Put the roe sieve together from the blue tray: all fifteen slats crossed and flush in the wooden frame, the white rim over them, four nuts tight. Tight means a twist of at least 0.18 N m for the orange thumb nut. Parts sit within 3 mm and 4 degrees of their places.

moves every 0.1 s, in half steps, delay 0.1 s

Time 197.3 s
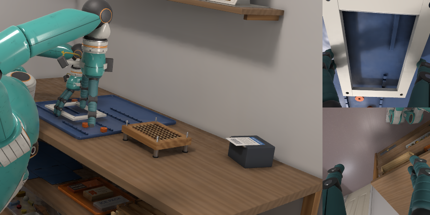C515 R468591560500600500480499598126t500425646i512574647m488574647e415561516 L430650762500600500574500568126t500586639i512416641m488416640e355592757

L525464483
L540466472e541504522
L560464456e562504528
L573460448500502500500e584498529
L581462441e600500528
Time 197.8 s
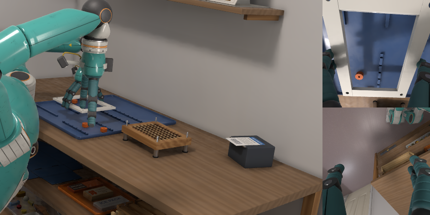C515 R468591560500600500480500598126t500425646i512574647m488574647e415561516 L441639754500600500574500567126t500586639i512416641m488416640e365592761

L583466439498502500500
L585470437
L585478437500504500500
L587486437
L587492437
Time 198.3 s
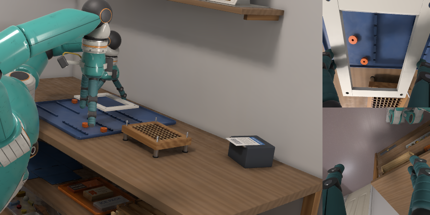C515 R468591560500600500480500598126t500425646i512574647m488574647e415561516 L464631737500600500576500565126t500586639i512416641m488416640e394593766

L587496437500502498500e607500478
L586498435500504498500e602500470
L586500435e600500462
L587502437500502500500
L587500437500502500500
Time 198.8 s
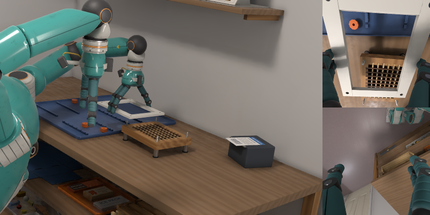C515 R468591560500600500480500598126t500425646i512574647m488574647e415561516 L488631720500600500577500564126t500586639i512416641m488416640e424594759

L587500437500504498500
L579500441
L567502450500502498500
L546514465
L527524480
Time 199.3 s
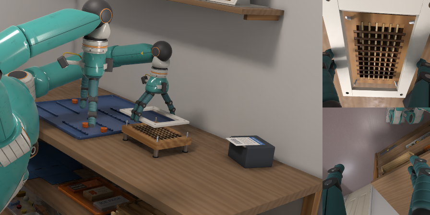C515 R468591560500600500480500598126t500425646i512574647m488574647e415561516 L509631704500600500578500562126t500586639i512416641m488416640e447594744

L512518493
hold
hold
hold
L496508504
L496514506502502500500
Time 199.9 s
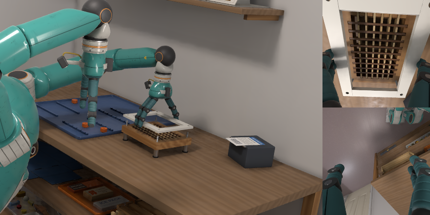C515 R468591560500600500480499598126t500425646i512574647m488574647e415561516 L511634702500600500578500562126t500586639i512416641m488416640e450596741

L496514506
L498510502
L500510500
L500510500
hold
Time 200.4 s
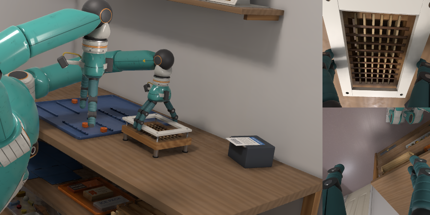C515 R468591560500600500480499598126t500425646i512574647m488574647e415561516 L510638703500600501579499561126t500586639i512416641m488416640e449597743

hold
L500496500
L500488500
L500482500500500500500
L500482500
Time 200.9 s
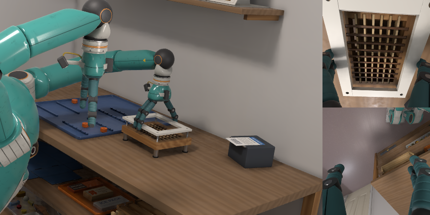C515 R468591560500600500480499598126t500425646i512574647m488574647e415561516 L510636704500600501579500561126t500586639i512416641m488416640e449597742

L500488500
hold
hold
hold
L502510494
L501518490
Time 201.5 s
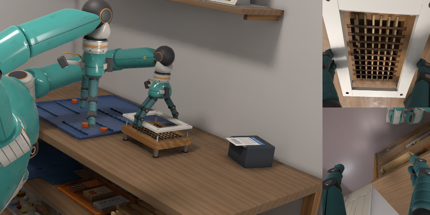C515 R468591560500600500480499598126t500425646i512574647m488574647e415561516 L510634704500600501579500562126t500586639i512416641m488416640e449596742

L502516494
L502512498
L500510500
L500510500
hold
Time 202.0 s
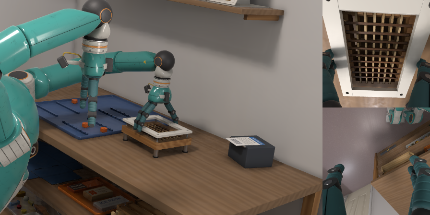C515 R468591560500600500480499598126t500425646i512574647m488574647e415561516 L511638702500600501579500561126t500586639i512416641m488416640e450598742

hold
hold
L500506500
L500514500
L498516500
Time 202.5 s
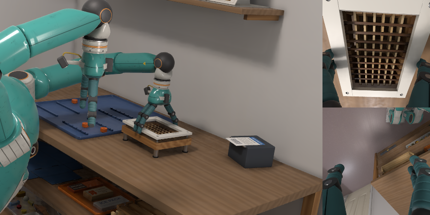C515 R468591560500600500480499598126t500425646i512574647m488574647e415561516 L511640702500600501579500561126t500586639i512416641m488416640e450598742

L500514500
L500508500
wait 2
L500502500t500488505i500509504m500510504
Lt500499500i500500501m500500501
Lt500501499i500499499m500499499
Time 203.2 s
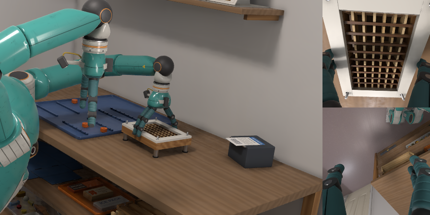C515 R468591560500600500480499598126t500425646i512574647m488574647e415561516 L511643702500600501579500562126t500586638i512416640m488416640e450600743

L500500500t500502498i500498498m500498498
Lt500503497i500497497m500497497
Lt500507495i500493495m500493495
hold
Lt500504498
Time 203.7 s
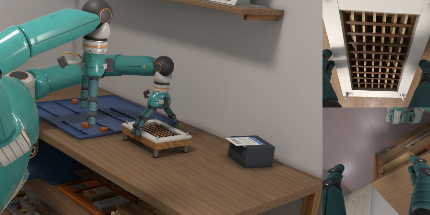C515 R468591560500600500480499598126t500425646i512574647m488574647e415561516 L511643702500600501579500561126t500592634i512410636m488410636e450600743

Lt500501500
hold
Lt500499500
hold
L500498500
L500492500
L500480500e500484496
L500466500
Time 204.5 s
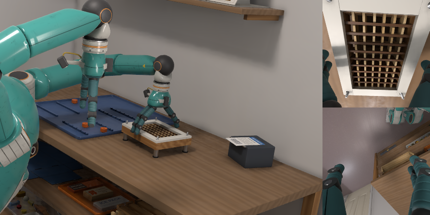C515 R468591560500600500480499598126t500425646i512574647m488574647e415561516 L511642702500600501579500562126t500594633i512407634m488407634e450599743

L500454500
L500446500
L484450507500504500500t500493506i500508506m500508506e488468501
L459468516500514500500t500489508i500512508m500512508
L433488528500522500500t500488509m500511508
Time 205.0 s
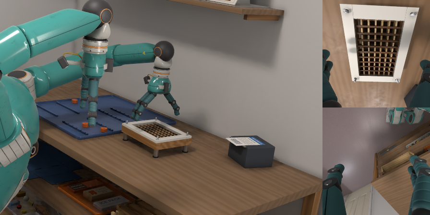C515 R468591560499600501480499598126t500425646i512574647m488574647e415561516 L508629703500600501580499559126t500591635i512410637m488410637e449593741

L416500535500528502500t500488508i500513508m500513508
L408506539498534502500t500489506i500512506m500512506
L406510539498536500500t500488504i500512504m500513504
L406518539500534500500t500491501i500512501m500512501
L408526539500530502500t500495500i500513500m500512500
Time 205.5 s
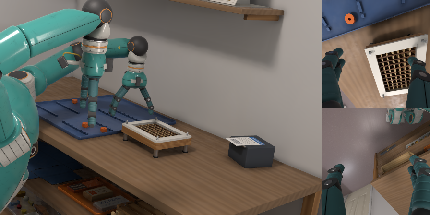C515 R468591560500600501480499598126t500425646i512574647m488574647e415561516 L485630713501600500594499533125t500572646i512429647m488430647e430593756

L414534537498528502500t500498500i500512500m500511500
L424542532498526502500t500495500i500512500m500512500
L439542526500520502500t500490500i500512500m500512500
L463538514500512502500t500490500i500512500m500511500
L484526507498506500500t500491499i500512500m500512500
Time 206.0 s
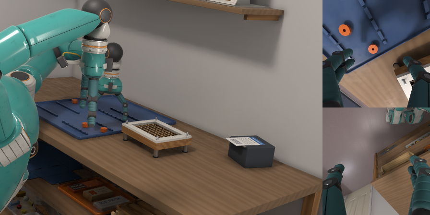C515 R468591560500600501480499598126t500425646i512574647m488574647e415561516 L464641722500600500599500511097t500562646i512448647m488448647e406594765

L494512502t500492499i500512500m500512500
Lt500491500i500512500m500512500
L500500500t500490500i500512500m500512500
Lt500490500i500512500m500512500
Lt500490500i500511500m500511500
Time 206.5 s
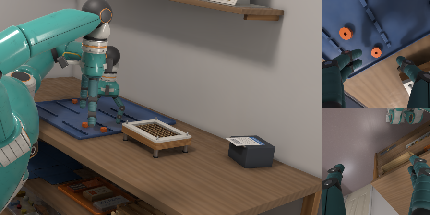C515 R468591560500600500480499598126t500425646i512574647m488574647e415561516 L463643722500600499600500509065t500548646i512466647m488465647e402595766

Lt500490500i500505500m500505500
Lt500488500i500504500m500505500
Lt500488500
Lt500492500i500501500m500501500
Lt500496499i500505499m500505499
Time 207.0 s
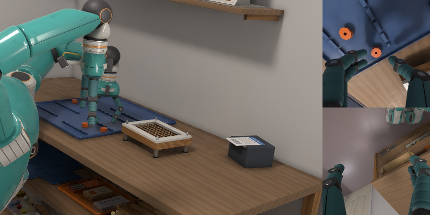C515 R468591560500600500480499598126t500425646i512574647m488574647e415561516 L463643722500600499600500509040t500532646i512474647m488475647e402595766

Lt500498500i500501500m500501500
Lt500496499i500503499m500503499
Lt500487497i500508498m500508498
L500506502t500499500i500499500m500499500
L502522502t500501501
L502534502t500499501i500502501m500502501
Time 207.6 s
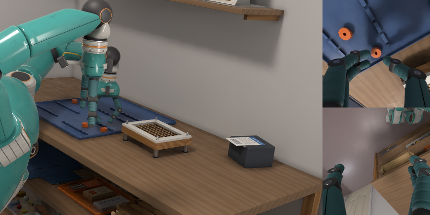C515 R468591560500600500480499598126t500425646i512574647m488574647e415561516 L463644722500600499600500509027t500523644i512479645m488479646e402595766

L502536502t500497501i500503501m500504501
L500530502t500496500
Lt500496500i500504500m500505500
Lt500496500i500505500m500506500
Lt500496500i500505500m500506500
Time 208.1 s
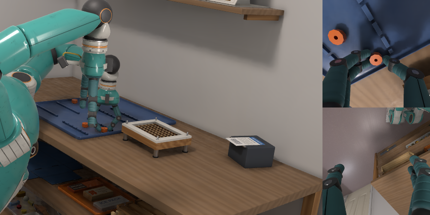C515 R468591560500600500480499598126t500425646i512574647m488574647e415561516 L463651723500600499600500509021t500520645i512482647m488483647e402596766

Lt500501500i500505500m500500499
Li500505500m500500499
Lt500496499i500502499m500505498
Lt500482493i500510495m500515495
Lt500474488i500516492m500520492
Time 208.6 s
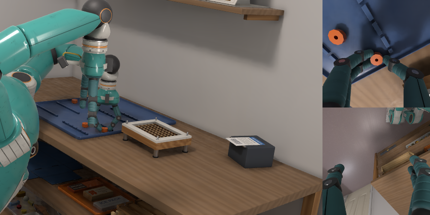C515 R468591560500600500480499598126t500425646i512574647m488574647e415561516 L463651723500600499600500509018t500520646i512486647m488485646e402596766

L500492500
L500474500t500477489i500516493m500519492
L504458498500492500500m500520492
L512456495502476502500t500478490
L522460491500456502500e532490492
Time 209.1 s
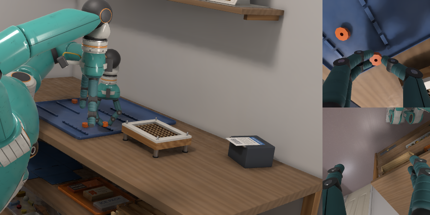C515 R468591560500600500480499598126t500425646i512574647m488574647e415561516 L464645723500600499599500514014t500518644i512487646m488485646e403595766

L531462486500434500500
L537462484502422500500
L537466484500420500500t500475488i500518492m500522490
L537468484500418500500t500472485i500521490m500524488
L537472484500418500500t500469483i500523489m500526487
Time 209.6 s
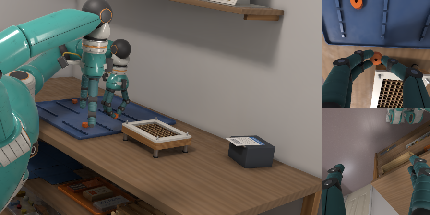C515 R468591560500600500480500598126t500425646i512574647m488574647e415561516 L473634719500600500570500572014t500518644i512487646m488486646e414594763

L537478484500418500500e539488482
L537486484500418500500e535488482
L537490484502418500500e535490482
L537494484502420500500e537492480
L533498486500428498500e529492482
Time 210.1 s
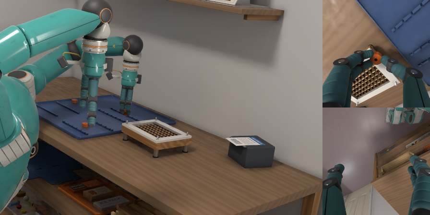C515 R468591560500600500480500598126t500425646i512574647m488574647e415561516 L483630714500600500499500600014t500517644i512487646m488486646e425591758

L525502489500446498500
L516504493500464500500
L508502498500484500500t500474487i500520491m500523489
L502500500t500479490i500516493m500519491
hold
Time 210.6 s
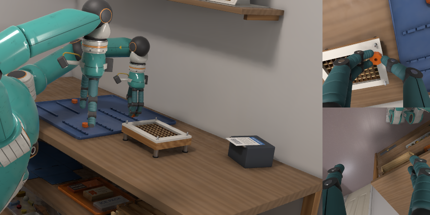C515 R468591560500600500480499598126t500425646i512574647m488574647e415561516 L488630712500600500463500593014t500518644i512487646m488486646e430590755

hold
L492502496500490500500
L484504493500478500500
L481504491500474500500
L483504491500474500500
L490508493500482500500
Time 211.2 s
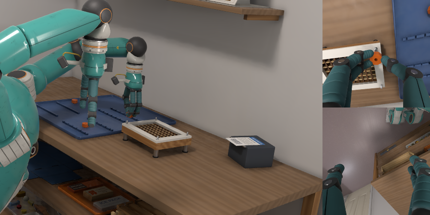C515 R468591560500600500480499598126t500425646i512574647m488574647e415561516 L485631711500600500452500588014t500518644i512487646m488486646e428590756

L494510496500492500500
L498514500
L500516500
L500516500
L500516500t500477490i500517493m500521491
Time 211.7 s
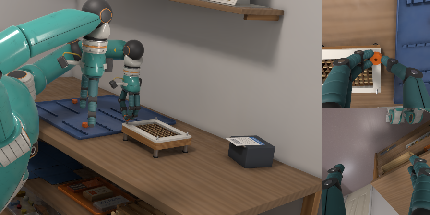C515 R468591560500600500480499598126t500425646i512574647m488574647e415561516 L484633710500600500445500583014t500518644i512487646m488486646e428591757

L500516500t500473487i500519491m500522489
Lt500470485i500521490m500524488
Lt500469484i500522490m500525488
hold
L500512500
L500502500
